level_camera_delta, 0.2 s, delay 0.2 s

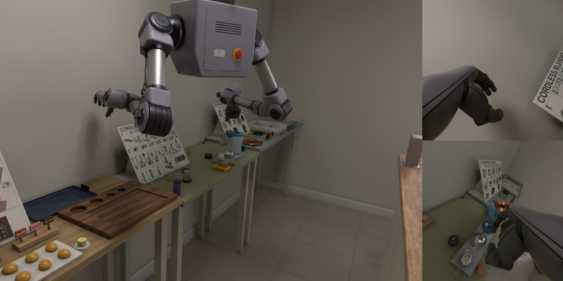R 117 358 1803, -18 98 3, 36 3 93, 10, tips 15 29 108, 22 65 110, 5 44 74, -11 40 66, -27 38 59. L -446 249 1374, -40 74 54, 28 66 -70, 40, tips 15 -19 124, 23 -74 125, 5 -75 125, -13 -75 122, -34 -75 109. Base. Camera 1393, 1 26 97, 100 -6 0

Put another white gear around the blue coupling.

R488547425499536500500t500500500i500500500m500500500r500500500l500500499 L500500500500500500499t500500500i500500500m500501500r500500500l500500500 B500500500
